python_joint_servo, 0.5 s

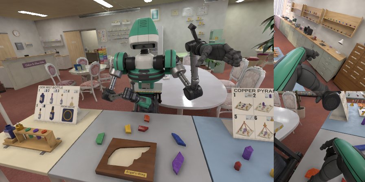R joints 36 17 -45 104 86 -97 -14, 271 45 132, -59 -3 -81, -5 100 0, 65, tips 15 -9 124, 15 97 125, 6 44 75, -10 40 66, -22 39 60. L joints 47 27 4 122 4 -92 78, 548 349 488, 87 -24 -44, -36 -90 -23, 96, tips 15 12 123, 21 -106 124, 4 -106 125, -13 -107 122, -28 -104 102. Torso joints 325. Base. Camera 1053 173 579, -90 -23 -38, -22 97 -7
right.servo_j([0.628, 0.295, -0.779, 1.816, 1.506, -1.695, -0.248])
right.gripper.move(0.065)
right.move_thumb(0.015, -0.009, 0.124)
right.move_index(0.015, 0.097, 0.125)
right.move_middle(0.006, 0.044, 0.075)
right.move_ring(-0.010, 0.040, 0.066)
right.move_little(-0.022, 0.039, 0.060)
left.servo_j([0.813, 0.463, 0.077, 2.137, 0.073, -1.602, 1.360])
left.gripper.move(0.096)
left.move_thumb(0.015, 0.012, 0.123)
left.move_index(0.021, -0.106, 0.124)
left.move_middle(0.004, -0.106, 0.125)
left.move_ring(-0.013, -0.107, 0.122)
left.move_little(-0.028, -0.104, 0.102)
torso.move(0.325)
base.move(0.000, 0.000, 0.000)

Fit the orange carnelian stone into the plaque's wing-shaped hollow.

right.servo_j([0.590, 0.305, -0.805, 1.770, 1.471, -1.656, -0.323])
right.gripper.move(0.038)
right.move_thumb(0.015, 0.011, 0.125)
right.move_index(0.015, 0.083, 0.126)
right.move_middle(0.006, 0.043, 0.075)
